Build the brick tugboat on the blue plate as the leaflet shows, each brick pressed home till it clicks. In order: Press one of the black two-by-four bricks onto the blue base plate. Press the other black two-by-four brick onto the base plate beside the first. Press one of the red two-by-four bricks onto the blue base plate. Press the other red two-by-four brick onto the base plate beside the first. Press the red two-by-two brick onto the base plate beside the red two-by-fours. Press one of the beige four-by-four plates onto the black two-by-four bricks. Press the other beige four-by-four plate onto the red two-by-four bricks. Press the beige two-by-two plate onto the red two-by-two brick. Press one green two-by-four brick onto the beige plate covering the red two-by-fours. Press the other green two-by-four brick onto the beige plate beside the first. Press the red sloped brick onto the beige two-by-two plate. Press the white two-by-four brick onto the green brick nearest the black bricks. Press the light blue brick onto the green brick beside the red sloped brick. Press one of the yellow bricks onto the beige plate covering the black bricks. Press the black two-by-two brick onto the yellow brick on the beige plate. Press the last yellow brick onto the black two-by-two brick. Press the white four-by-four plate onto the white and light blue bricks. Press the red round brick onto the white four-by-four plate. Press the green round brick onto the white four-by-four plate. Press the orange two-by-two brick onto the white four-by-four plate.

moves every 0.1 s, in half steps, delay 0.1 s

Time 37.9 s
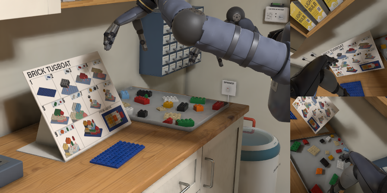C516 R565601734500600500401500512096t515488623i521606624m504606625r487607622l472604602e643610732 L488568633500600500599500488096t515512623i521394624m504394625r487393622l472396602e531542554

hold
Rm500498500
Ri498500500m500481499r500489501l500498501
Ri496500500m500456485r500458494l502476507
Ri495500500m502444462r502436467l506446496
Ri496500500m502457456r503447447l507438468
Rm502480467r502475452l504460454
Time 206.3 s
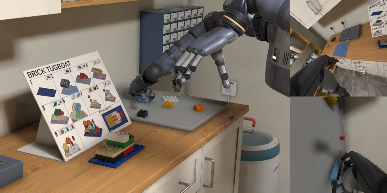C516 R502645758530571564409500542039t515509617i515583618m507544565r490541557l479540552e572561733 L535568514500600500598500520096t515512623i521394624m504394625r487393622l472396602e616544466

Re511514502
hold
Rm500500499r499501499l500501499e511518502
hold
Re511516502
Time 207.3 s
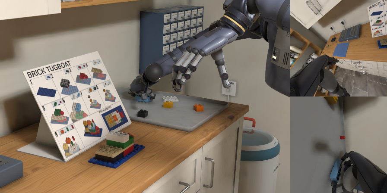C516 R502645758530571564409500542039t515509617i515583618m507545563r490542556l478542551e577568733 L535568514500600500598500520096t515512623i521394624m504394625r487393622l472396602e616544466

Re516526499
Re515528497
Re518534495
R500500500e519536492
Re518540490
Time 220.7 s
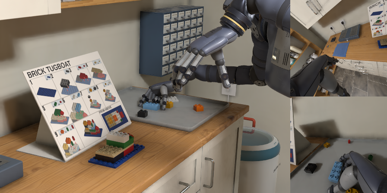C516 R511646731469571437410500543064t516492624i515598625m506543574r490540563l479539559e618607716 L535568514500600500598500520096t515512623i521394624m504394625r487393622l472396602e616544466

R500488500502500499500t499503501i499500500m500500501r500500502l500500501
R500468500505500497500
R499460498516500491500t499496499i500505499
R498468494535500483500
R497478492547500479500
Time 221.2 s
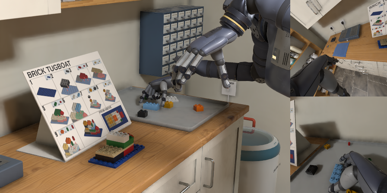C516 R511641731473578443410500543059t515497625i515597626m506543575r490540566l479539560e621600721 L535568514500600500598500520096t515512623i521394624m504394625r487393622l472396602e616544466

R496482491550498477500
R496484491549498476500
R495486493549500476500
R497488495546502478500
R497488495537500484500
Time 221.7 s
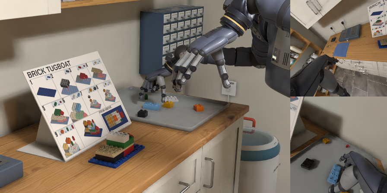C516 R511637730491598480410500543059t515496624i515597626m506543575r490540566l479539560e618591728 L535568514500600500598500520096t515512623i521394624m504394625r487393622l472396602e616544466

R498492497525500490500
R500498500511500495500
hold
hold
hold
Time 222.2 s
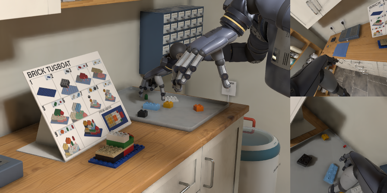C516 R511636731500600500410500543059t515496624i515597626m506543575r490540566l479539560e613587731 L535568514500600500598500520096t515512623i521394624m504394625r487393622l472396602e616544466

R500520497t500507500i500493499
R502538496t501511495i500489493
R500530497t500512490i500489491
Rt500512485i500491487
R500500500t500507496i500497499m500500499l500500499
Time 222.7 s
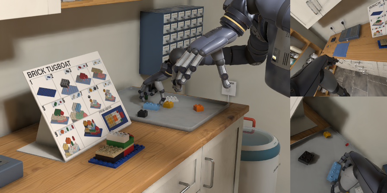C516 R511641730500600500410500543040t515509618i515585618m506543575r490540566l479539560e613589730 L535568514500600500598500520096t515512623i521394624m504394625r487393622l472396602e616544466

Rt500500499i500498496
Rt500501497i500499498
Rt500505494i500495497m500500499r500500499
Rt500500496i500499495m500500501r500500501
Rt500500501i500498499m500501500r500501500
Rt500503501i501495498m500500498r500501498l501501498
Rt500500501i500499500m499500500r500501500l501500500
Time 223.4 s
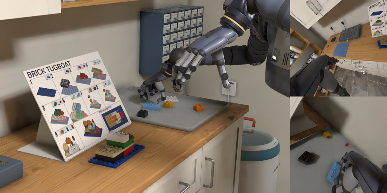C516 R511641730500600500410500543032t515514610i515579610m506543574r490540566l478539559e613589730 L535568514500600500598500520096t515512623i521394624m504394625r487393622l472396602e616544466

Rt500503499i500497499m500500499r500500499l500500499
Rt500505498i500496498m500500497r500500497l500500498
Rt500498499i500504500m500500501r500499501l500500501
Rt500499500i500502500m500500501r500500501
Rt500495499i499505500m500500503l500500502
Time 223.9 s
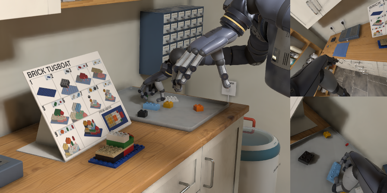C516 R511641730500600500410500543025t515519610i516574610m506544571r490540563l479539557e613589730 L535568514500600500598500520096t515512623i521394624m504394625r487393622l472396602e616544466

Rr500500501l500500501
hold
hold
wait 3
R500502500
R500514500
